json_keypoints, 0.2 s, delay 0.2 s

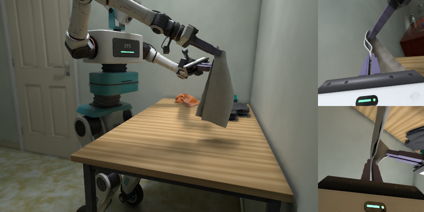R 664 -11 1145, 71 58 -41, -67 73 -14, 6. L 636 52 1083, 88 -47 -2, -45 -82 -36, 6. Base. Camera 997 -857 1120, -58 79 -22, 80 59 2
{"right": {"points": [579.6, -80.1, 1194.3, 673.2, -20.5, 1146.8, 655.6, -1.5, 1143.1]}, "left": {"points": [530.2, 108.8, 1084.9, 630.1, 41.4, 1077.8, 641.7, 62.6, 1087.2]}, "base": [0.0, 0.0, 0.000]}

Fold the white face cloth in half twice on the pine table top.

{"right": {"points": [559.2, -93.5, 1189.8, 650.4, -26.6, 1147.6, 631.0, -9.5, 1141.3]}, "left": {"points": [515.0, 118.3, 1095.8, 608.7, 43.4, 1083.1, 621.6, 61.7, 1094.6]}}
